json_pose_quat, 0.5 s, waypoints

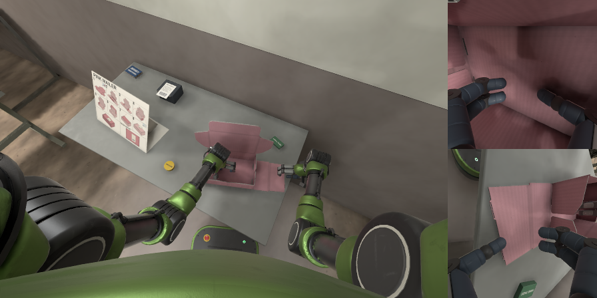R 457 -260 42, 2 63 -77, 3 77 63, 46, tips 0 -32 129, 12 31 130, -12 31 131. L 472 27 15, 8 -43 -90, 8 90 -42, 44, tips 0 30 128, 12 -31 131, -12 -31 131. Base. Camera 97 6 971, 46 4 -89, 9 -100 0
{"right": {"position": [0.457, -0.260, 0.042], "rotation": [0.007, 0.017, 0.941, 0.337], "gripper": 0.046, "thumb": [0.000, -0.032, 0.129], "index": [0.012, 0.031, 0.130], "middle": [-0.012, 0.031, 0.131]}, "left": {"position": [0.472, 0.027, 0.015], "rotation": [0.047, 0.029, 0.975, -0.217], "gripper": 0.044, "thumb": [0.000, 0.030, 0.128], "index": [0.012, -0.031, 0.131], "middle": [-0.012, -0.031, 0.131]}, "base": [0.000, 0.000, 0.000]}

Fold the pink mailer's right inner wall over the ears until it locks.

{"right": {"position": [0.456, -0.270, 0.038], "rotation": [0.010, 0.015, 0.927, 0.374], "index": [0.012, 0.031, 0.131]}, "left": {"position": [0.471, 0.027, 0.007], "rotation": [0.048, 0.030, 0.975, -0.217], "gripper": 0.048, "thumb": [0.000, 0.035, 0.132], "middle": [-0.012, -0.032, 0.131]}}
